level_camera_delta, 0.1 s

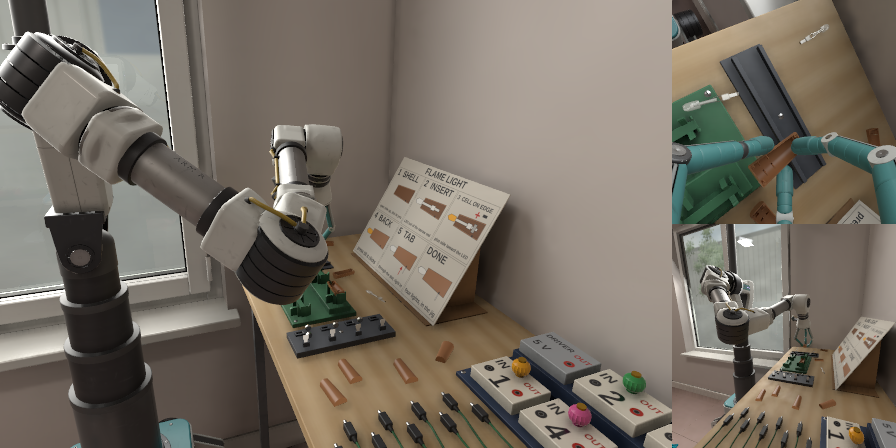R -78 400 1021, -18 88 43, 63 -24 74, 20, tips 0 -17 199, 12 7 199, -15 9 199. Base. Camera 492, 0 33 95, 100 0 0

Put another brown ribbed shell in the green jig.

R532509452500502500497t500502500i500500500m501498499 B500500500
